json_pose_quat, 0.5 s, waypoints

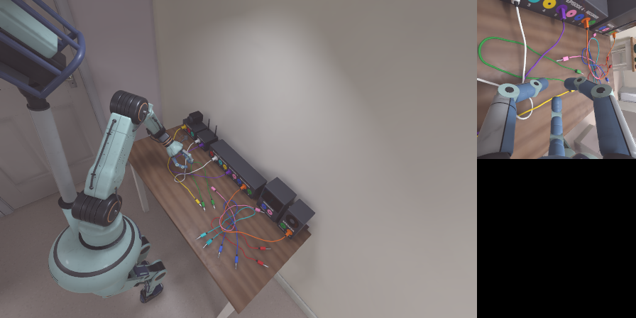R 444 127 930, 36 -65 -67, -61 -71 36, 29, tips 0 -23 146, 20 11 146, -19 11 147. Base. Camera -31 -554 1889, 56 41 -72, 72 -67 18
{"arm": {"position": [0.444, 0.127, 0.930], "rotation": [0.287, 0.878, -0.252, 0.287], "gripper": 0.029, "thumb": [0.000, -0.023, 0.146], "index": [0.020, 0.011, 0.146], "middle": [-0.019, 0.011, 0.147]}, "base": [0.000, 0.000, 0.000]}

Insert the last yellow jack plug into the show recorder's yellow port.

{"arm": {"position": [0.390, 0.002, 0.877], "rotation": [0.312, 0.825, -0.418, 0.215], "index": [0.019, 0.011, 0.146], "middle": [-0.019, 0.012, 0.146]}}
